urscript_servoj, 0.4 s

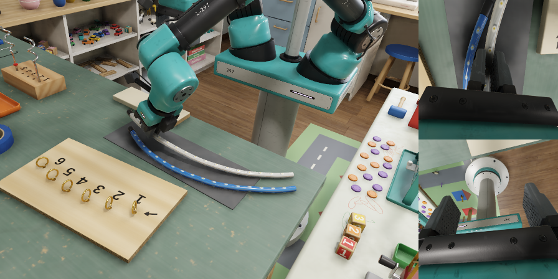R joints -22 23 120 -26 47 45, 510 -146 234, 0 0 -100, -7 -100 0, 94. L joints -22 64 73 12 47 -88, 684 -97 53, -11 -45 -89, -97 23 0, 12. Camera 1208 369 530, -71 -40 -59, -54 84 7
servoj([-0.3771, 0.4057, 2.0933, -0.4476, 0.8282, 0.7814]) # right
rq_move(0) # right
servoj([-0.3889, 1.1179, 1.2719, 0.2097, 0.8155, -1.5435]) # left
rq_move(223) # left

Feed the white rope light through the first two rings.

servoj([-0.3902, 1.1580, 1.1283, 0.2010, 0.7940, -1.2837]) # left
rq_move(255) # left
